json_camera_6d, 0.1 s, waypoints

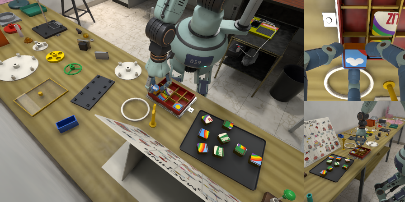R 17 -61 759, -4 63 77, 35 73 -58, 35, tips 0 -25 146, 22 12 146, -23 13 146. Base. Camera 609, 4 -63 -78
{"arm": {"position": [0.017, -0.061, 0.759], "rotation": [0.934, -0.249, 0.254, 0.354, 0.734, -0.580], "gripper": 0.035, "thumb": [0.000, -0.025, 0.146], "index": [0.022, 0.012, 0.146], "middle": [-0.023, 0.013, 0.146]}, "base": [0.000, 0.000, 0.000]}

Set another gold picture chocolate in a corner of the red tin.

{"arm": {"position": [0.017, -0.059, 0.762], "rotation": [0.931, -0.259, 0.258, 0.363, 0.733, -0.576], "gripper": 0.021, "thumb": [0.000, -0.020, 0.144], "index": [0.015, 0.008, 0.143], "middle": [-0.014, 0.009, 0.143]}, "base": [0.000, 0.000, 0.000]}
